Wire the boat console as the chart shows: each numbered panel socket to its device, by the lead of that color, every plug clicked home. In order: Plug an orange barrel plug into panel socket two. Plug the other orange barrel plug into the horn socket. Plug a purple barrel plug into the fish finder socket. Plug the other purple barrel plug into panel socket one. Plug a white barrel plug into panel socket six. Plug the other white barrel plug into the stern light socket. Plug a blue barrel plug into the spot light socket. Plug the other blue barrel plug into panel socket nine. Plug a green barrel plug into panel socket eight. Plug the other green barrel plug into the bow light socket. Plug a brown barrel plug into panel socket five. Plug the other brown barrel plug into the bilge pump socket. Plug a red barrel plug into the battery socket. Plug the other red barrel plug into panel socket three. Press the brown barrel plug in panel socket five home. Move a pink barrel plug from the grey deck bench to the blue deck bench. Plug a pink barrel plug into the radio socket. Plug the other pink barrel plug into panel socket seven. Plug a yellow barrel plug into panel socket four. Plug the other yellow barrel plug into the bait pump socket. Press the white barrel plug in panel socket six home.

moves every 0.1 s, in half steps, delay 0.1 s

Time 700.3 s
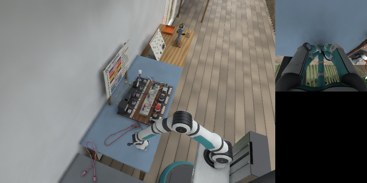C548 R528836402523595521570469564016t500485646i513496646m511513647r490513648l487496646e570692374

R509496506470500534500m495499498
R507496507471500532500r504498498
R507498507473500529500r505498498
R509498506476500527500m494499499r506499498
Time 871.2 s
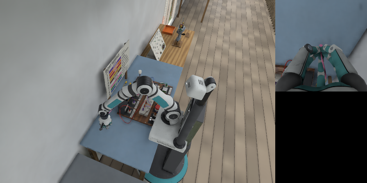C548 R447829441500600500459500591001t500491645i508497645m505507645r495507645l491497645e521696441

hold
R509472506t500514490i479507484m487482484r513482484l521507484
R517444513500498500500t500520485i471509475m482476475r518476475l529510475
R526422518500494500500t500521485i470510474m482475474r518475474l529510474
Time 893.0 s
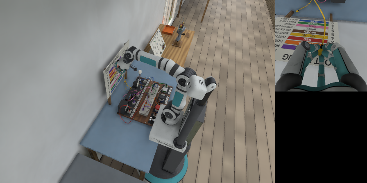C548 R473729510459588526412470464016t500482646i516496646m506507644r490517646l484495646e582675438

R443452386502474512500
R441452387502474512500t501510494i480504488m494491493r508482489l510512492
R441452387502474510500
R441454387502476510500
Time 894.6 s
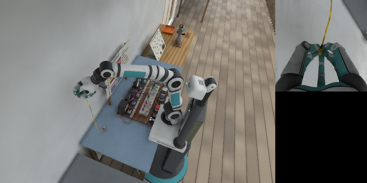C548 R422690411431572491464456418015t500482646i516496646m506507644r489517646l485495645e560677437

R473474440499490506500t502510495l509513493
R477478453499492504500t502510495m494491494
R483478462497496505500t502506496i484502491m497496497r505485492l505509496
R489482472499498504500t502506496
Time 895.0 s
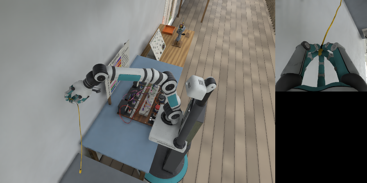C548 R416685401429570487470454416016t500482646i516496646m506508644r489517646l484495646e553679434

R494486479t502506497
R496486487498498502500t502506497
R499488492t502506497
R502492498t502506496
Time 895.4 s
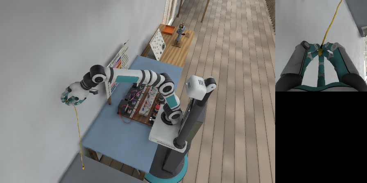C548 R414683396428568486472453416016t500482646i516496646m506508644r489517646l484495646e549680432

Rt502506496
Rt502506497
Rt501506497
Rt501506497
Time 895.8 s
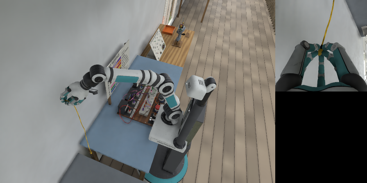C548 R414682395428568486472453416016t500481645i516496646m506508644r489517646l484495646e548681431

Rt501506497
Rt501506497
R505496503t501506497r506484491
R507496505t501506497
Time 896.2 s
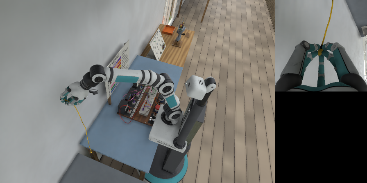C548 R414682396428568486472453416016t500481645i516496646m506508644r489517646l484495646e549681432

Rt501506497
Rt501506497
Rt501506497
Rt501506497
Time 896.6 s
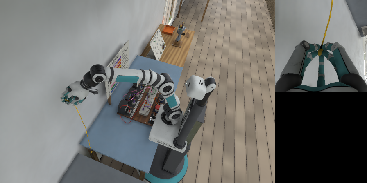C548 R415682396428568486472453416016t500481645i516496646m506508644r489517646l484495646e549680432

Rt501506497
Rt501506497m497496498
Rt501506497i485503491l506510495
Rt501506497
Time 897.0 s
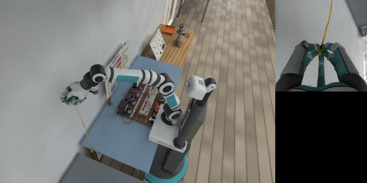C548 R414682396428568486472453416016t500481645i516496646m506508644r489517646l484495646e549681432

Rt501506497
Rt501506497
Rt501506497
Rt501506497
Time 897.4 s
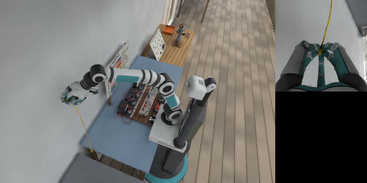C548 R414682396428568486472453416016t500481645i516496646m506508645r489517646l484495646e549681432

Rt501506497
Rt501506497
Rt501506497
Rt501506497
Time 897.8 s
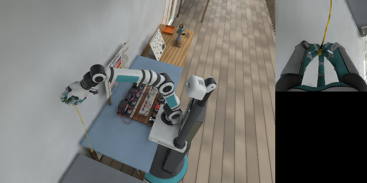C548 R414682396428568486472453416016t500481645i516496646m506508645r489517646l484495646e549681432

Rt501506497
Rt501506497
Rt501506497
Rt501506498
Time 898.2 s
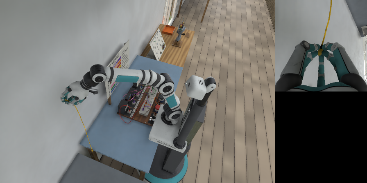C548 R414682396428568486472453416016t500481645i516496646m506508645r489517646l484495646e549681432

Rt501506498
Rt501506497
Rt501506497
Rt501506497
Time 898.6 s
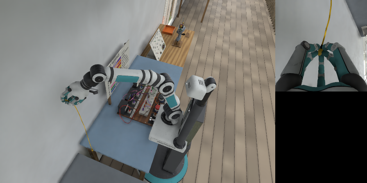C548 R414682396428568486472453416016t500482646i516496646m506508645r489517646l484495646e549681432

Rt501506497m497495497
Rt501506497
Rt501506497
Rt501506497r507485491
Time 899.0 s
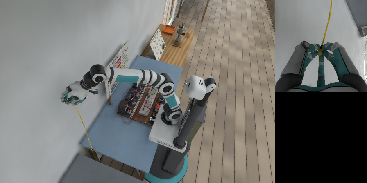C548 R414682396428568486472453416016t500482646i516496646m506508645r489517646l484495646e549681432

Rt501505497
Rt501505497
Rt501506498
Rt501506498
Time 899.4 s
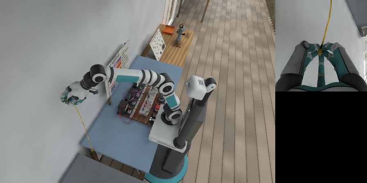C548 R414682396428568486472453416016t500481646i516496646m506508645r489517646l484495646e549681432

Rt501506497
Rt501506497
Rt501506497
Rt501506497
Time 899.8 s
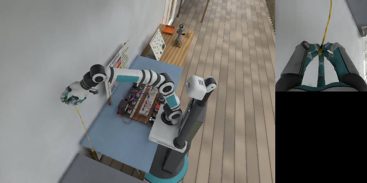C548 R414682396428568486472453416016t500482646i516496646m506508645r489517646l484495646e549681432

Rt501506497
Rt501506497
Rt501506497
R504480501500500502500t501506497
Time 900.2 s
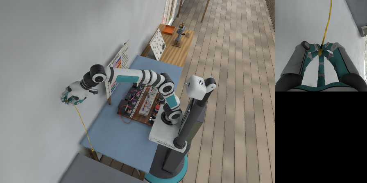C548 R414682396428568486472453416016t500482646i516496646m506508645r489517646l484495646e549681432

R504458501499500506500t501506497
R505446507498500509500t501506497
R506444513498500511500t501506497
R510452519499500508500t501506497
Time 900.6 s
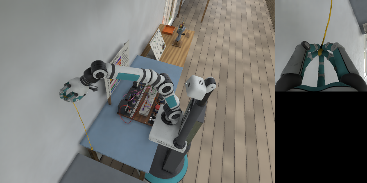C548 R415673397425565485474451417016t500482646i516496646m506508645r489517646l484495646e548681431

R510466523499502506500t501506497
R511482524499504504500t501506497
R511492526t501506497
R513498526500502500500t501506497i485502492
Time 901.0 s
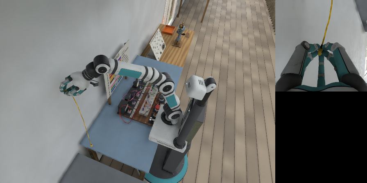C548 R416667401422561486475449418016t500482646i516496646m506508645r489517646l484495646e549680433

R511498526t501506497
R511498524t501506497
R510498523t501506497m497496497
R510498523500502500500t501506497
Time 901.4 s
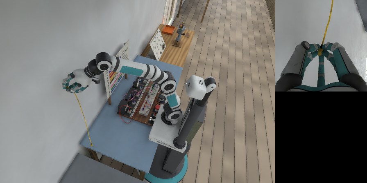C548 R417667407422562486474449418016t500482646i516496646m506508645r489517646l484495646e552679435

R508498521t501506497
R507498517500502500500t501506497
R506504513500504500500t501506497
R506504509t501506497
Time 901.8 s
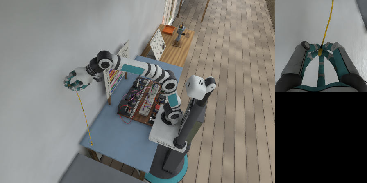C548 R418668411422562488472449418016t500482646i516496646m506508644r489517646l484495646e555678436

Rt501506497
Rt501506497i485503492
Rt501506497
Rt501506497
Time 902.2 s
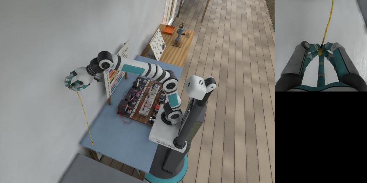C548 R419668411422562488472449418016t500482646i516496646m506508644r489517646l484495646e555678436

Rt501506497
Rt501506497
Rt501506497
Rt501506497
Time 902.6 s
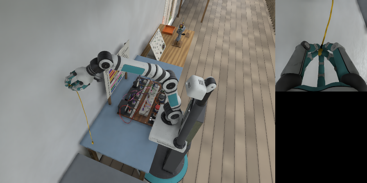C548 R419668411422562488472449418016t500482646i516496646m506508644r489517646l484495646e555678436

Rt501506497
Rt501506497
Rt501506497
Rt501506497
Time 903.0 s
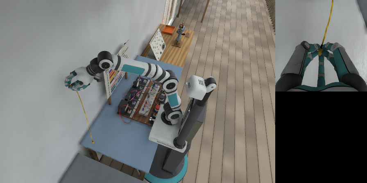C548 R419668411422562488472449418016t500482646i516496646m506508644r489517646l484495646e555678436

Rt501506497
Rt501506497
Rt501506497
Rt501506497
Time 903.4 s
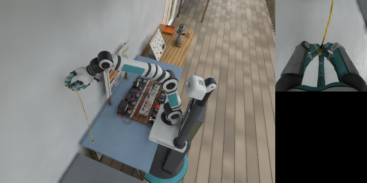C548 R419668411422562488472449418016t500482646i516496646m506508644r489517646l484495646e555678436

Rt501506497
Rt501506497
Rt501506497
Rt501506497
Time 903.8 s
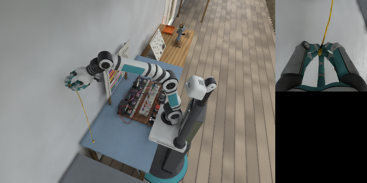C548 R419668411422562488472449418016t500482646i516496646m506508644r489517646l484495646e555678436

Rt501506497
Rt501506497
Rt501506497
Rt501506497
